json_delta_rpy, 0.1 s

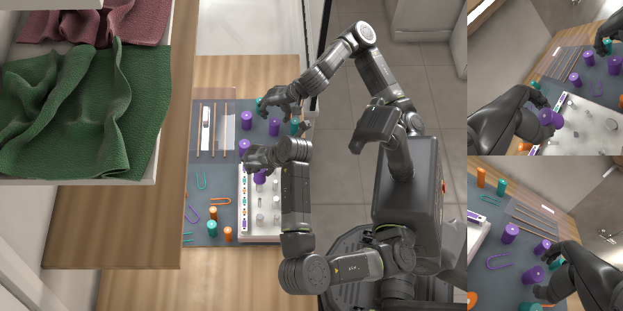R 515 -172 947, 0 0 -100, 99 -11 0, 49, tips 15 15 124, 24 79 126, 6 79 125, -10 40 66, -21 39 60. L 510 75 1015, 0 -1 -100, -96 29 0, 29, tips 15 -25 124, 24 -69 126, 6 -69 125, -10 -43 56, -22 -42 51. Base. Camera 345 879 2328, 16 -53 -83, -97 -24 -3

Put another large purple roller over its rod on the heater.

{"right": {"position": {"x": -0.1, "y": 0.0, "z": -4.1}, "grip": 0.52}, "left": {"position": {"x": 0.2, "y": -0.1, "z": -6.5}, "grip": 0.15}}
